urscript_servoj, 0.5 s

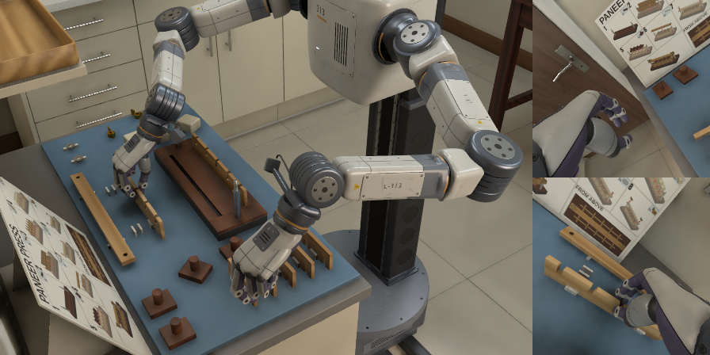R joints 74 24 -87 88 41 -71 71, 641 -56 857, 0 0 -100, 100 0 0, 2, tips 15 40 125, 24 57 125, 7 57 126, -10 40 63, -21 40 57. L joints 61 68 -51 89 69 -66 17, 610 455 974, 0 0 -100, -100 0 0, 20, tips 15 -29 124, 24 -64 125, 6 -64 125, -9 -40 66, -21 -39 60. Torso joints 666. Base. Camera 951 1096 1758, -39 -69 -60, -86 52 -3
servoj([1.2953, 0.4256, -1.5193, 1.5290, 0.7159, -1.2399, 1.2360]) # right
rq_move(250) # right
set_thumb([0.015, 0.040, 0.125]) # right
set_index([0.024, 0.057, 0.125]) # right
set_middle([0.007, 0.057, 0.126]) # right
set_ring([-0.010, 0.040, 0.063]) # right
set_little([-0.021, 0.040, 0.057]) # right
servoj([1.0629, 1.1947, -0.8863, 1.5485, 1.2046, -1.1490, 0.2935]) # left
rq_move(202) # left
set_thumb([0.015, -0.029, 0.124]) # left
set_index([0.024, -0.064, 0.125]) # left
set_middle([0.006, -0.064, 0.125]) # left
set_ring([-0.009, -0.040, 0.066]) # left
set_little([-0.021, -0.039, 0.060]) # left
set_torso([0.666])
set_base([0.000, 0.000, 0.0000])

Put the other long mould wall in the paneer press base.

servoj([1.3622, 0.4680, -1.5013, 1.7862, 0.7549, -1.4297, 1.3555]) # right
rq_move(255) # right
set_thumb([0.016, 0.052, 0.120]) # right
set_index([0.023, 0.052, 0.123]) # right
set_middle([0.006, 0.050, 0.123]) # right
set_ring([-0.010, 0.040, 0.058]) # right
set_little([-0.021, 0.041, 0.053]) # right
rq_move(201) # left
set_thumb([0.015, -0.028, 0.125]) # left
set_little([-0.020, -0.039, 0.060]) # left
